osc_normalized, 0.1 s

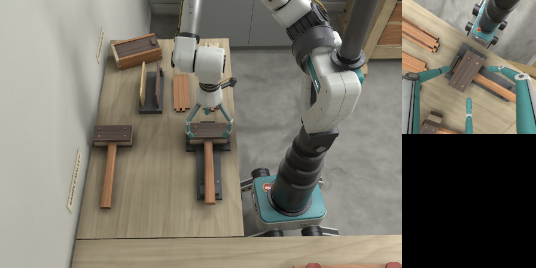R 371 -17 100, 2 0 -100, 7 100 0, 107, tips 0 -60 199, 51 30 200, -51 30 200. Camera 460 707 1125, -5 -56 -83, -99 10 -1

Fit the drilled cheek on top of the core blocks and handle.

[0.068, 0.035, 0.094, 0.029, -0.082, 0.072, -0.26, 0.000, 0.000, 0.000, 0.000, 0.000, 0.000, 0.000, 0.000, 0.000]
